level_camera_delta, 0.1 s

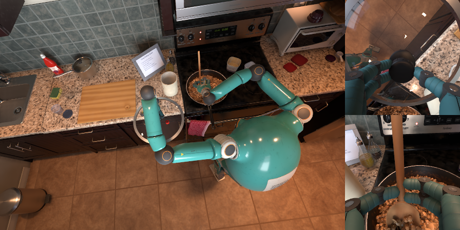R 119 963 721, -12 44 89, 99 -1 14, 4, tips 0 -13 129, 12 9 131, -12 9 130. L -166 881 430, 1 100 0, -69 1 73, 33, tips 0 26 145, 12 -24 146, -12 -24 146. Base. Camera 1124, -7 90 43, 100 8 0

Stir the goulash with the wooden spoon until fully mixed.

R499498498500500500496t500517487i500486491m500485489 L501498501500500500485t500470488i500524491m500524490 B500500500
